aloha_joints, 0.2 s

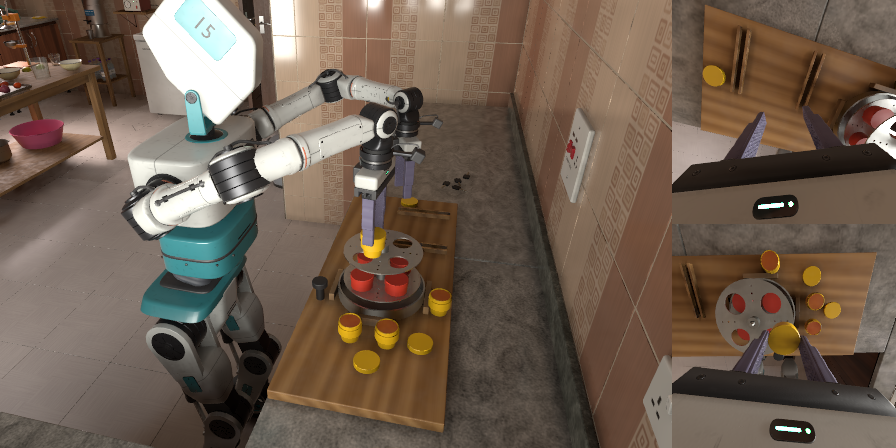R joints 122 19 -105 74 -59 94 -119, 500 -95 256, -1 1 -100, -15 -99 0, 57. L joints 116 42 -109 82 -71 92 -118, 522 271 190, 0 0 -100, 42 -91 0, 69. Torso joints 384. Base. Camera 652 -1007 832, -22 83 -51, 97 24 -1
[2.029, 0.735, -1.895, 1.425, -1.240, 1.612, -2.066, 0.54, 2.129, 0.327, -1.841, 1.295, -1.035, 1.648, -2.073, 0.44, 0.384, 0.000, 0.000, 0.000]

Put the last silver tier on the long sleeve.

[2.027, 0.827, -1.943, 1.403, -1.268, 1.594, -2.107, 0.54, 2.144, 0.246, -1.818, 1.248, -1.005, 1.661, -2.031, 0.37, 0.383, 0.000, 0.000, 0.000]
